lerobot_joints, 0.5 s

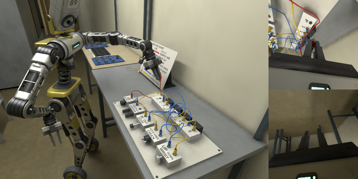R joints -8 59 -96 111 -33 -86 158, 45 -347 705, 38 -44 -81, 76 65 0, 26. L joints 94 -10 -97 33 92 -60 0, 654 -79 1065, 43 -25 -87, 67 73 12, 11. Torso joints 474. Base. Camera 603 -1008 1491, -10 87 -49, 99 11 0
{"right_j1.pos": -8.4, "right_j2.pos": 59.4, "right_j3.pos": -96.2, "right_j4.pos": 111.0, "right_j5.pos": -32.7, "right_j6.pos": -86.1, "right_j7.pos": 158.4, "right_grip.pos": 23, "left_j1.pos": 94.3, "left_j2.pos": -9.6, "left_j3.pos": -97.2, "left_j4.pos": 33.5, "left_j5.pos": 91.8, "left_j6.pos": -60.2, "left_j7.pos": 0.2, "left_grip.pos": 10, "t1.pos": 474.2, "forward.pos": 0.0, "left.pos": 0.0, "turn_left.pos": 0.0}

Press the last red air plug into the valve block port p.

{"right_j1.pos": -8.4, "right_j2.pos": 59.4, "right_j3.pos": -96.2, "right_j4.pos": 111.1, "right_j5.pos": -32.7, "right_j6.pos": -86.1, "right_j7.pos": 158.4, "right_grip.pos": 23, "left_j1.pos": 84.3, "left_j2.pos": -5.7, "left_j3.pos": -100.1, "left_j4.pos": 38.3, "left_j5.pos": 88.9, "left_j6.pos": -38.6, "left_j7.pos": 7.4, "left_grip.pos": 0, "t1.pos": 473.8, "forward.pos": 0.1, "left.pos": 0.1, "turn_left.pos": 0.0}
